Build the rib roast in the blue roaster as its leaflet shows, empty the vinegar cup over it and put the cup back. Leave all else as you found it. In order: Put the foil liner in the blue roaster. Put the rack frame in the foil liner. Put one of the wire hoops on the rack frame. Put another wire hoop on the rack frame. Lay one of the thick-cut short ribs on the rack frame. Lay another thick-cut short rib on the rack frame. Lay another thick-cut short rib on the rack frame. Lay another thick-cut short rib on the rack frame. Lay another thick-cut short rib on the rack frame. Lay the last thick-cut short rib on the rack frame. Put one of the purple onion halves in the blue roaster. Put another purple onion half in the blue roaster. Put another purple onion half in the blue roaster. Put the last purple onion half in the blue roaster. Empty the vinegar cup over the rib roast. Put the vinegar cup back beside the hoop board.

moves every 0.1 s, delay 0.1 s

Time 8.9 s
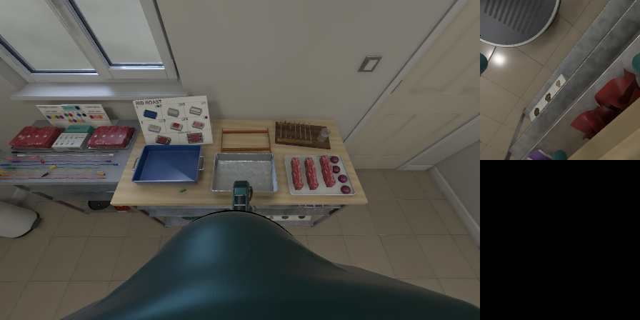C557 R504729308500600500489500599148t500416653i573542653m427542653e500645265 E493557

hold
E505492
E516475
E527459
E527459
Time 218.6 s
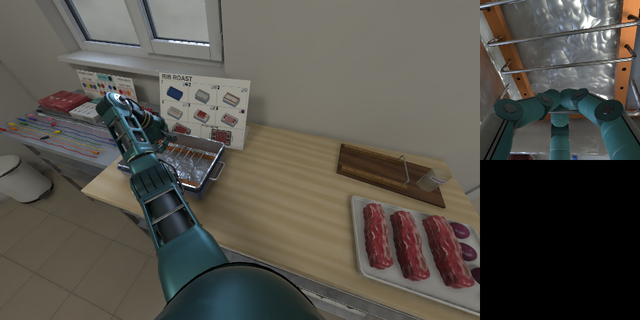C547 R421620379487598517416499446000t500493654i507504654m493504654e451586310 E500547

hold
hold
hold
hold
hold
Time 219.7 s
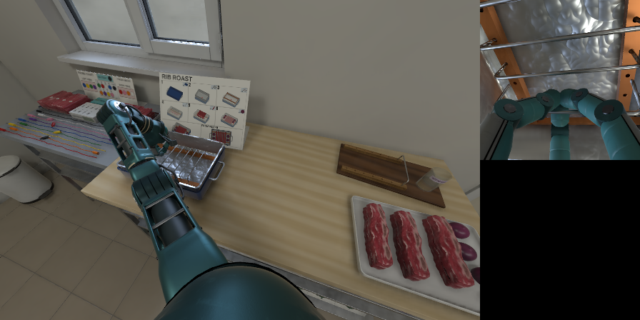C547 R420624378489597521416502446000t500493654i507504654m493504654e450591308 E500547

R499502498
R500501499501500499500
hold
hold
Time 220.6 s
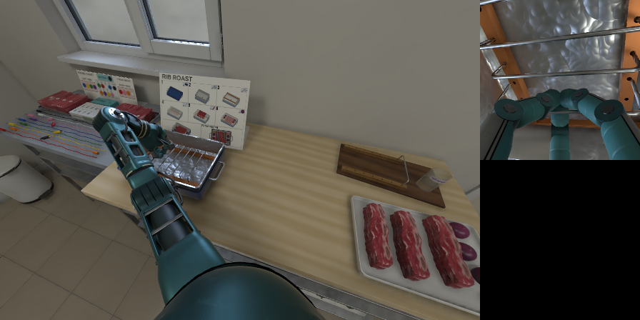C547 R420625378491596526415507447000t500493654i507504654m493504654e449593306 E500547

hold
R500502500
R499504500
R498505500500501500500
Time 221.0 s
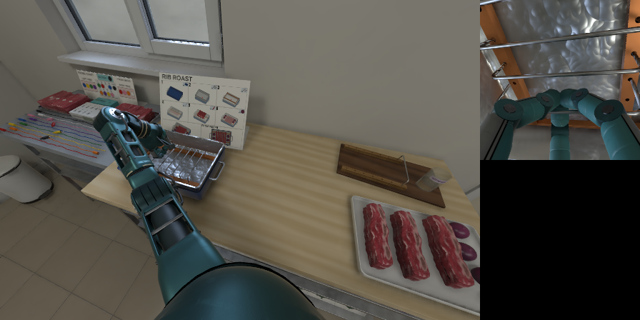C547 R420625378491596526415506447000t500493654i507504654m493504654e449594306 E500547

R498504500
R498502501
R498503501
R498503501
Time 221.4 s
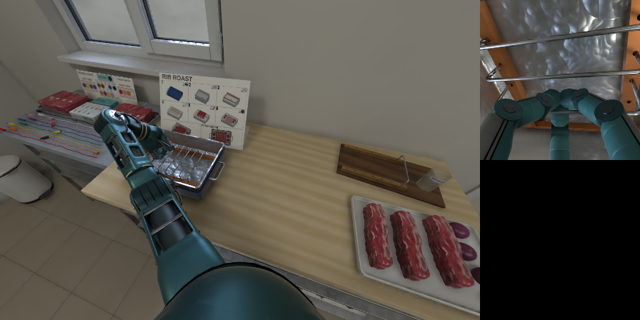C547 R419627378491596526415507448000t500493654i507504654m493504654e449593306 E500547

R498503500
R499503500
R501503499
R503504499
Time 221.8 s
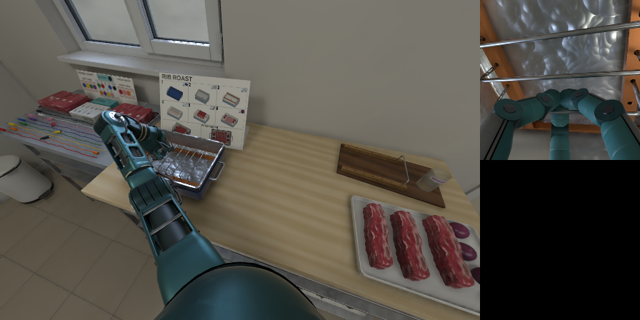C547 R418628378491596526415507448000t500493654i507504654m493504654e449593306 E500547

R503504500
R502504500
hold
R500501500
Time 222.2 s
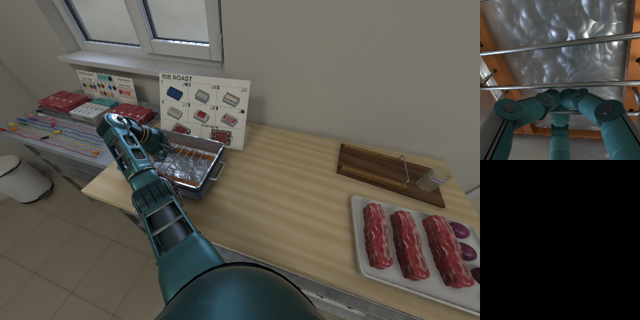C547 R419630378491596526415506448000t500492654i507504654m493504654e449595305 E500547

R500501500t500505497
Ri493496496m507496496
Rt500506497i492495496
Rt500507496i490494494m509495494
hold
Rt500503498i496497496m504498497
R500499500t500493499i505503498m495503499
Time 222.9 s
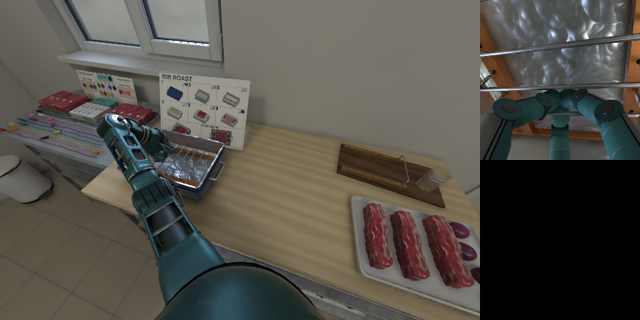C547 R419630378491596526415506448000t500493653i506504654m493504653e450595305 E500547

Rt500487500i511507499m489506500
Rt500487500i511507500m489506500
Rt500492500
hold
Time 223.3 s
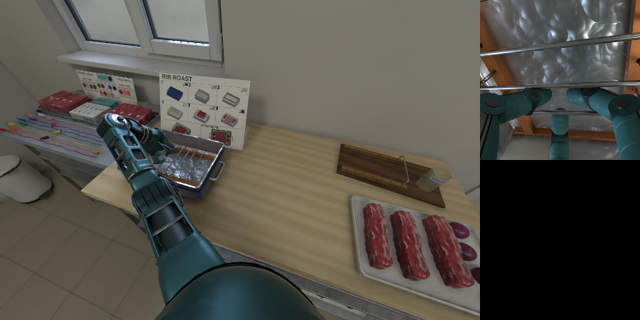C547 R419630378491596526415507448021t500480653i516509652m484509653e450595305 E500547

hold
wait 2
R500498500
R501497500
R501497500
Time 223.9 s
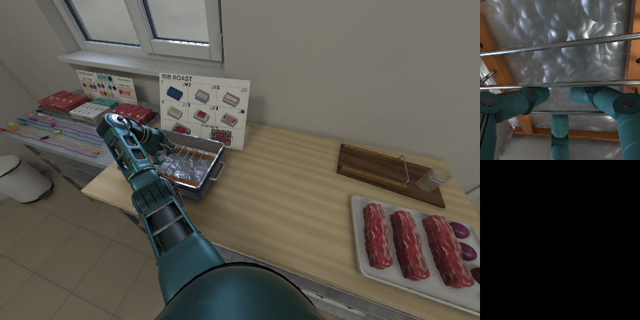C547 R419630378491596526415506448025t500479652i518511653m482510653e449595305 E500547

R502497499
R503495499
R503492499
R504488499
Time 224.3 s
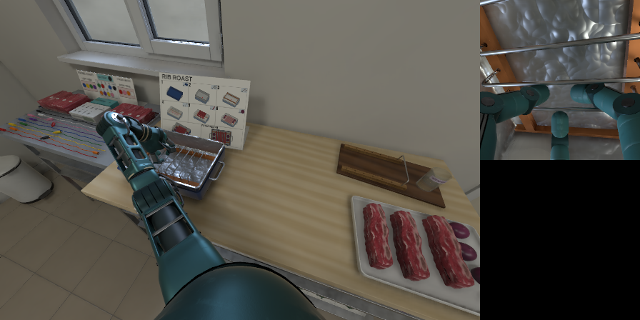C547 R420628378491596526415507448025t500479652i518511653m482511653e450595305 E500547

R504478499
R507470499500499501500
R521470499498496502500
R537477499497494502500
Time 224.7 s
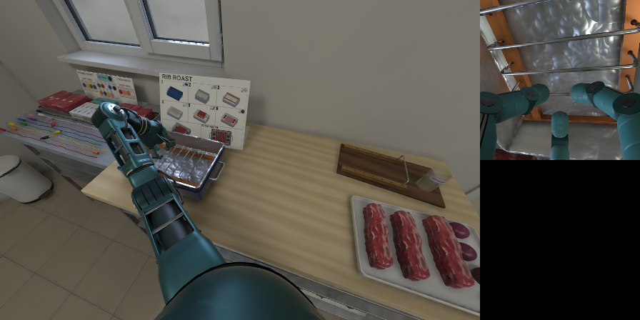C547 R422620378490596526415506447025t500479652i518511653m482511653e450593306 E500547

R547488498497493503500
R550495497497492503500
R551499497499491502500
R550499496501490500500
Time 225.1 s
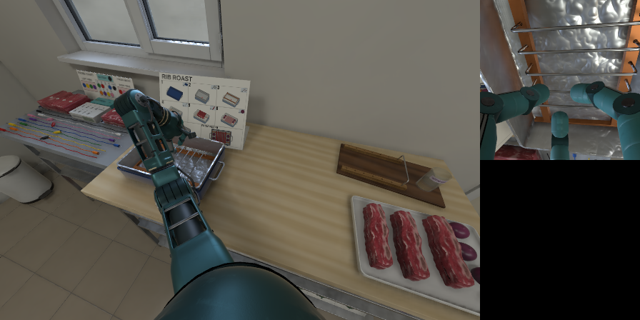C547 R440613376484596521421500439025t500479652i518511653m482511653e461600310 E500547

R550499494502489499500
R550498494503489499500
R550498494503490498500
R549499493503490497500
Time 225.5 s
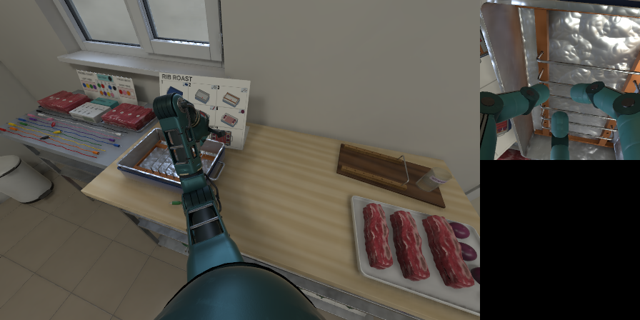C547 R459613375481596521430502428025t500479652i518511653m482511653e475610311 E500547

R549499492503490496500
R550499492502490495500
R548498492500491495500
R546498492499491495500
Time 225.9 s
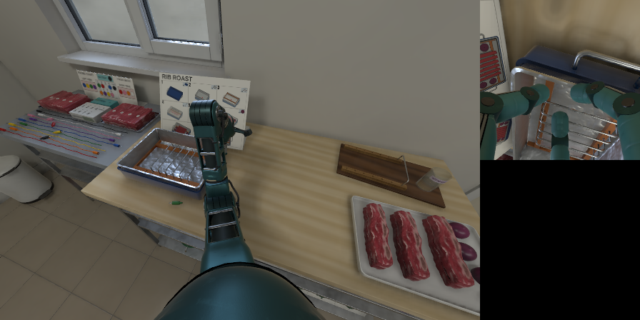C547 R483612371483596523444510418025t500479652i518511653m482511653e488616311 E500547

R538499492499493495500
R528499494499495496500
R515499497499497498500
hold
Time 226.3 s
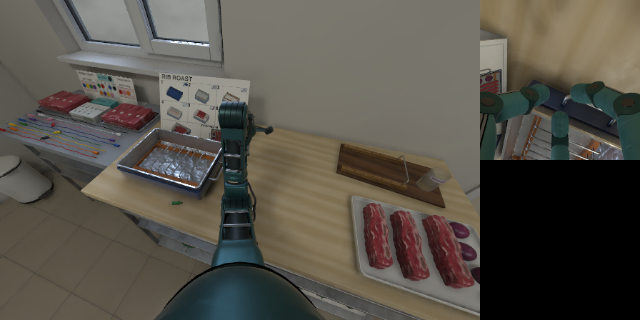C547 R499611368487597520454512412025t500479652i518511653m482511653e499617312 E500547

hold
hold
R500500500
R500500500 B500500499
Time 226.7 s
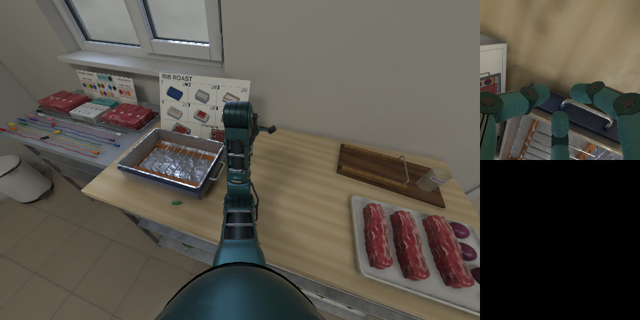C547 R500611368487597520455512412025t500479652i518511653m482511653e500617312 E500547

B499500496
B498500490
B496500483
B494500476
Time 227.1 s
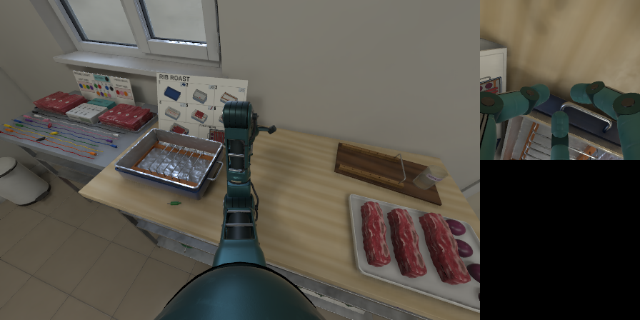C547 R500611368487597520455512412025t500479652i518511653m482511653e500617312 E500547

B492500469
B491500463
R501500500 B490500457
R501500500 B488501451
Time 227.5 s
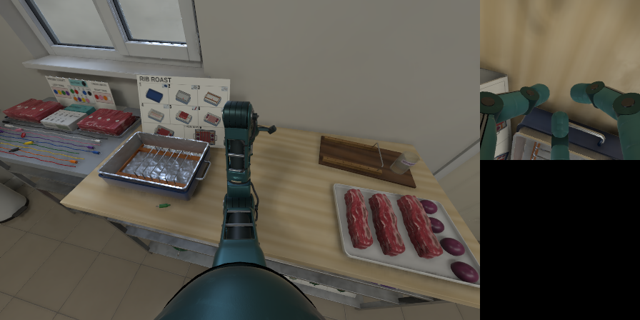C547 R500611368487597520455512412025t500479652i518511653m482511653e500617312 E500547

B486501445
B485501441
B484501436
B483501431
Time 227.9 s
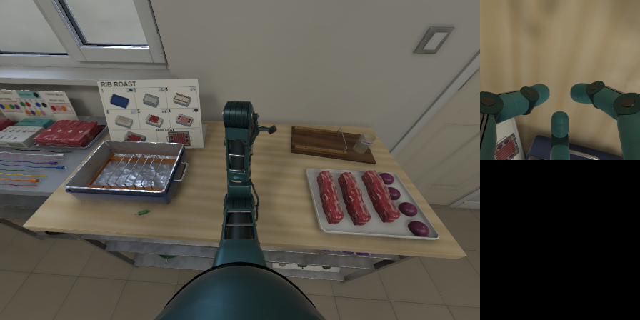C547 R501611368487597520455512412025t500479652i518511653m482511653e498617313 E500547

R501500500 B483501427
B482501424
B480502420
B480502418
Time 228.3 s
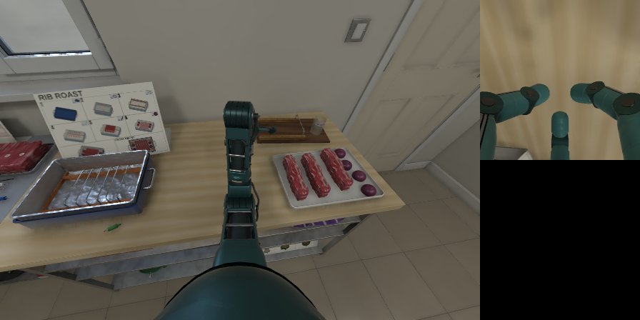C547 R501611368487597520455512412025t500479652i518511653m482511653e498617313 E500547

B480502417
B479502416
B479502415
B479502415
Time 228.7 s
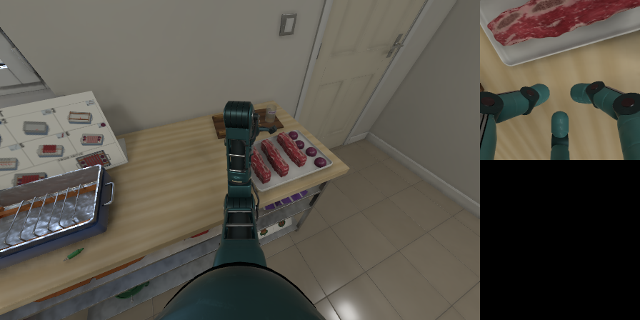C547 R501611368487597520455512412025t500479652i518511653m482511653e498617313 E500547

B479502416
B479502417
B480502418
B481502421
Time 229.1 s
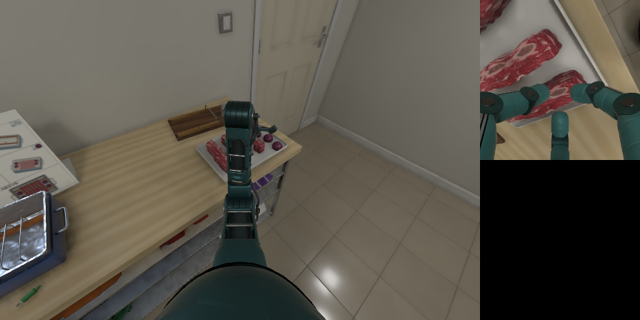C547 R501611368487597520455512412025t500479652i518511653m482511653e498617313 E500547

B482502424
B482502427
B483502430
B484502434
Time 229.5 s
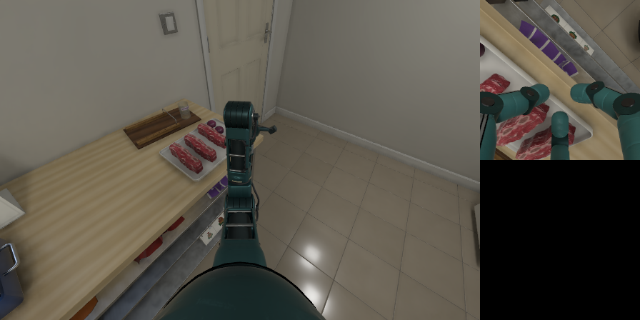C547 R501611368487597520455512412025t500479652i518511653m482511653e498617313 E500547

B485501440
R499500500 B486501445
B488501449
B489501454
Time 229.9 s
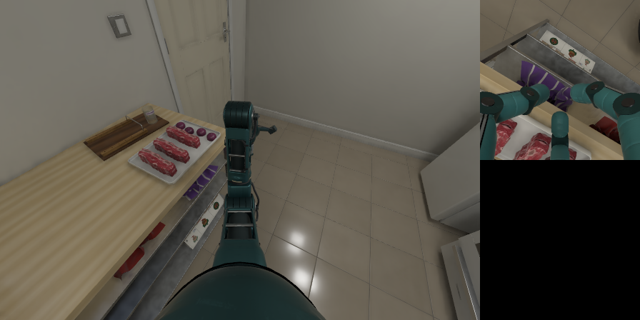C547 R501611368487597520455512412025t500479652i518511653m482511653e500617312 E500547

B491501461
R499500500 B493501468
B494501474
B495501480
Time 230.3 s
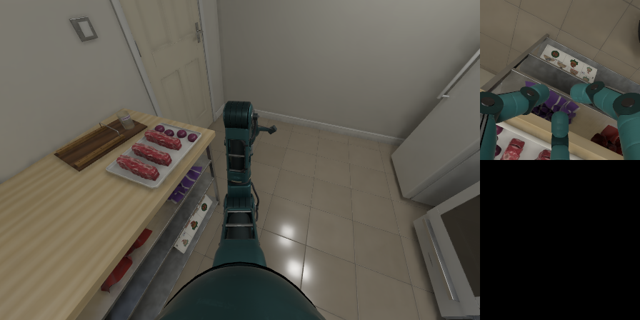C547 R501611368487597520455512412025t500479652i518511653m482511653e499617312 E500547

B497501487
R499500500
hold
hold
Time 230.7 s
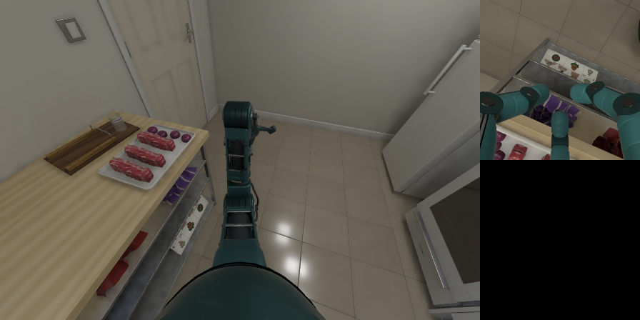C547 R500611368487597520455512412025t500479652i518511653m482511653e500617312 E500547

hold
hold
B502500500
B510500499
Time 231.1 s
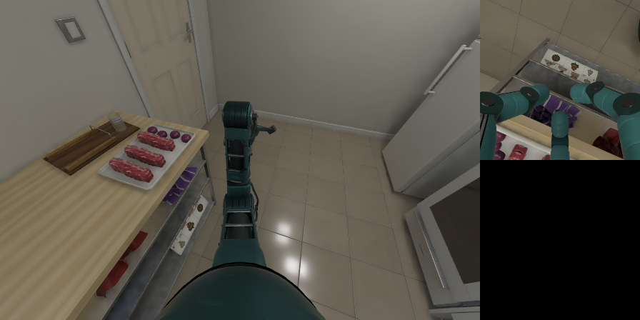C547 R500611368487597520455512412025t500479652i518511653m482511653e500617312 E500547

B521500498
B533500493
B543499489
B552499488
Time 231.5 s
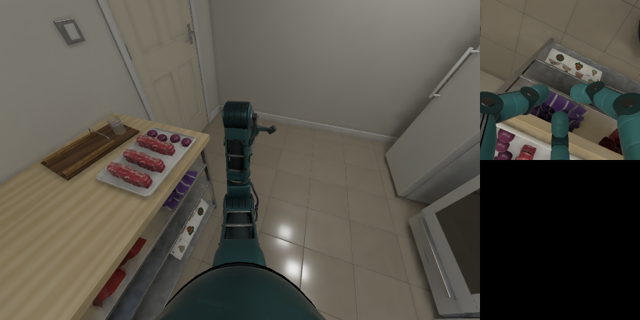C547 R500611368487597520455512412025t500479652i518511653m482511653e500617310 E500547

B559499489
B564498489
B566498489
B565498492
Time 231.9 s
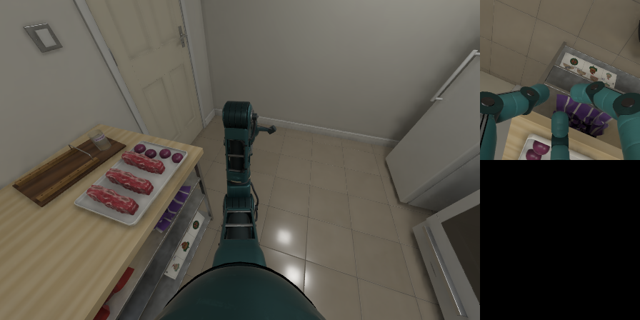C547 R500611368487597520455512412025t500479652i518511653m482511653e500617308 E500547

B563498493
B559498494
B553498496
B544499498
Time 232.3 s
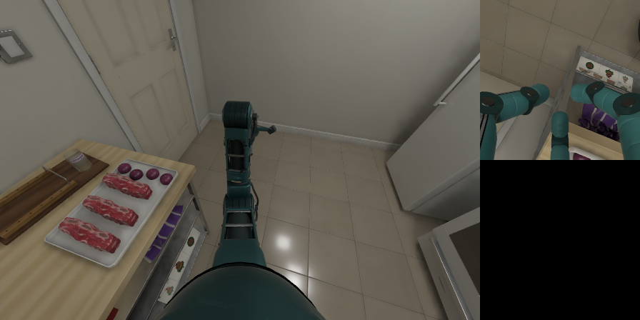C547 R500611367487597520455512412025t500479652i518511653m482511653e500617309 E500547

B534499500
B522499500
B510499501
B503499505
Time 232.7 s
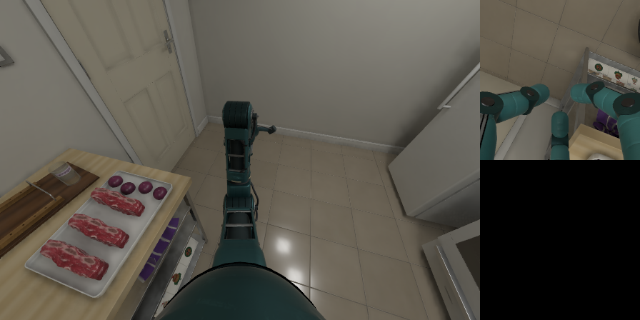C547 R500612367487597519455511412025t500479652i518511653m482511653e500616310 E500547

B501499512
B503499521
R499501501 B505499530
B507499540
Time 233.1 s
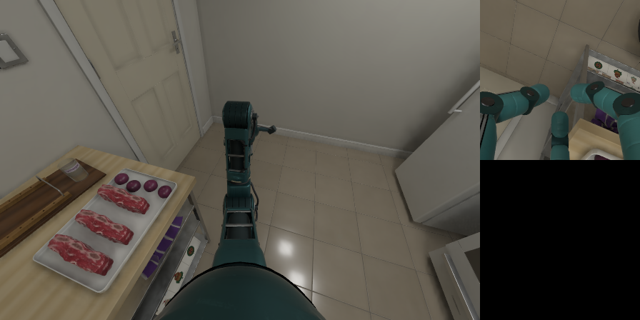C547 R500611368487597520455512412025t500479652i518511653m482511653e501617312 E500547

B508499549
R499499500 B509499556
R498500500 B510500563
B512500570
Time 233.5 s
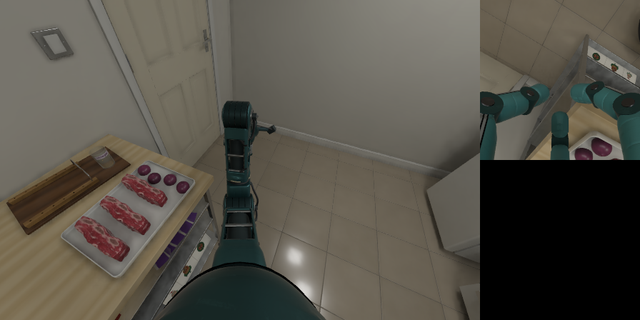C547 R500611368487597520455512412025t500479652i518511653m482511653e502617312 E500547

B513500575
B513500580
B513500584
B514500586
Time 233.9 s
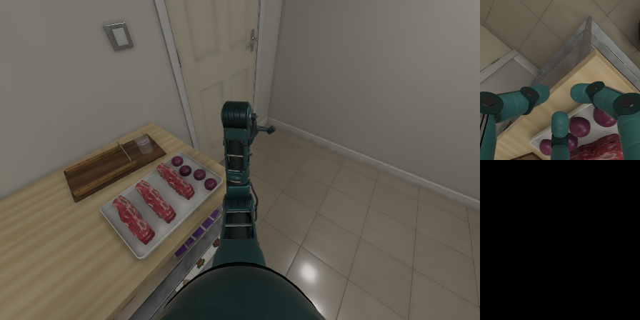C547 R500611368487597520455512412025t500479652i518511653m482511653e502617311 E500547

B515500586
B515500587
B514500587
B513500584
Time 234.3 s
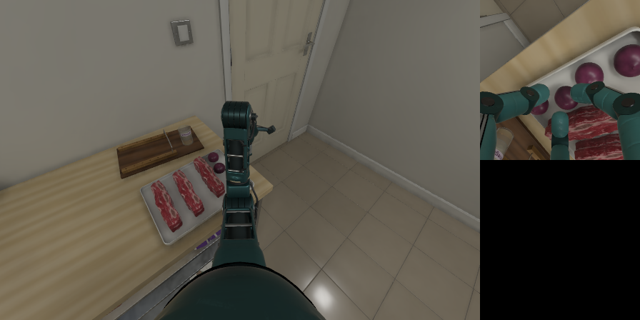C547 R500611368487597520455512412025t500479652i518511653m482511653e502617311 E500547

R499499499 B513500580
B513500574
B512500569
R501500500 B510500563
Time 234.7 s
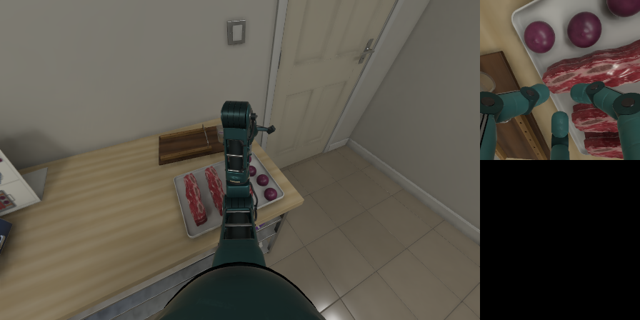C547 R500611368487597520455512412025t500479652i518511653m482511653e500617312 E500547

B509500555
B508500545
R501500500 B507500536
B505500526
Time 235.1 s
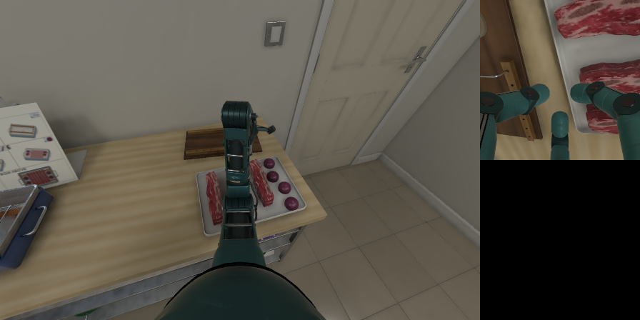C547 R500611368487597520455512412025t500479652i518511653m482511653e501617312 E500547

R501500500 B503500516
R502499499
hold
hold
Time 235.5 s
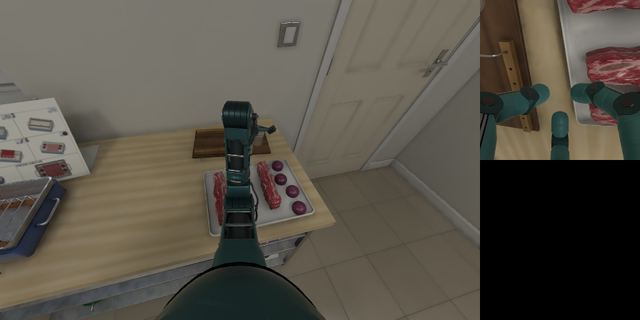C547 R500611368487597520455512412025t500479652i518511653m482511653e500617312 E500547

hold
hold
hold
R500500502
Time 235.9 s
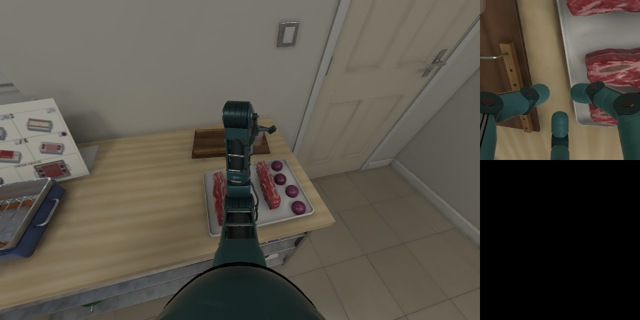C547 R500611367487597520455512412025t500479652i518511653m482511653e500617312 E500547

R500500514501500500500
R500500528502500499500
R499501539
R499501545
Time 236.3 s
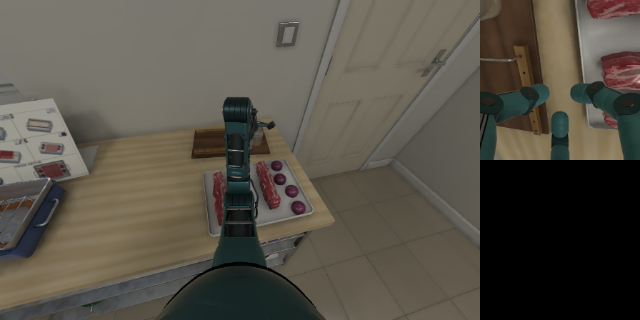C547 R500611376488597521455513412025t500479652i518511653m482511653e500615313 E500547

R499501547500501500500
R499500548499501501500
R498500548498500501500
R498501548498500501500
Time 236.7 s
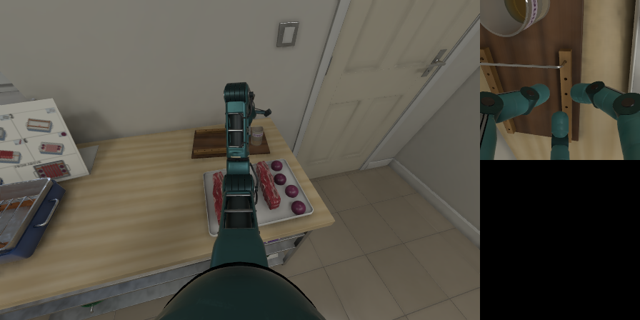C547 R500612396487597518454510412025t500479652i518511653m482511653e500604320 E500547

R499504542498501501500
R499506536499501501500
R500511526500500501500
R500518514
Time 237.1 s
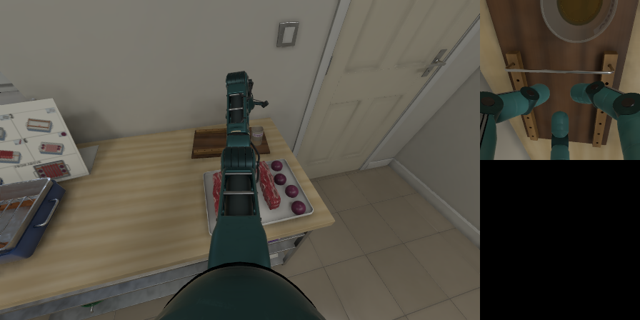C547 R499614412486598514454506411025t500479652i518511653m482511653e500585327 E500547

R500518506
R500510502
hold
hold
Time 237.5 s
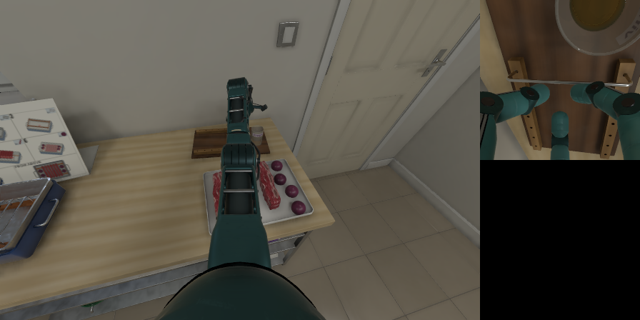C547 R499620415485598515454506411025t500479652i518511653m482511653e500583327 E500547

hold
R505510499
R508519499499501501500
R506521499499503501500
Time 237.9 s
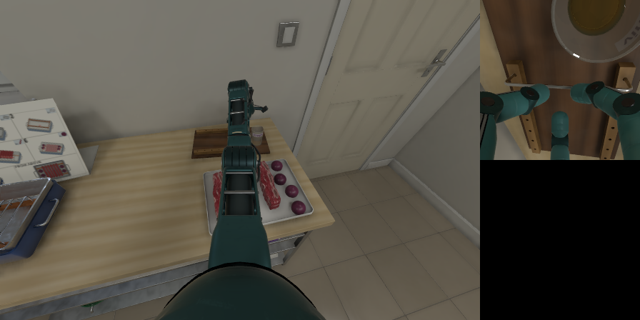C547 R500623414485598515454506412025t500479652i518511653m482511653e500584327 E500547

R500518500499505501500
R496513500499507501500
R496507499499508501500
R498503499
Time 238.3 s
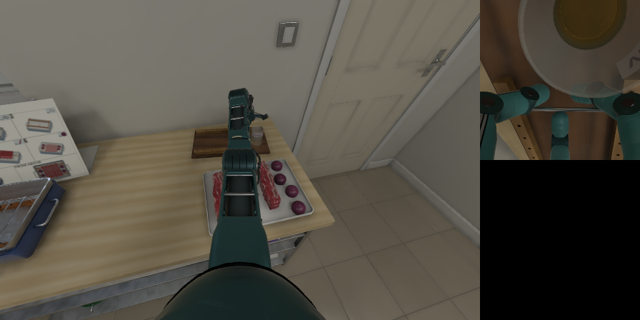C547 R500629414485598514447504416025t500479652i518511653m482511653e501587326 E500547

R499502500500502500500
R500500500
hold
hold
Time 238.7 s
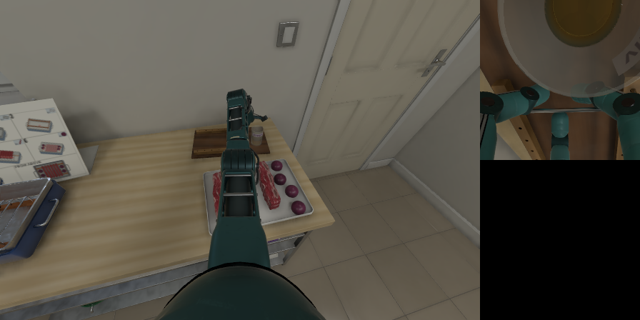C547 R500630414485598514444504417025t500479652i518511653m482511653e500587326 E500547

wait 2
Rt500505500i495497500m505497500
hold
Rt500505500i495497500m505497500
Rt500505500i495497499m505497499
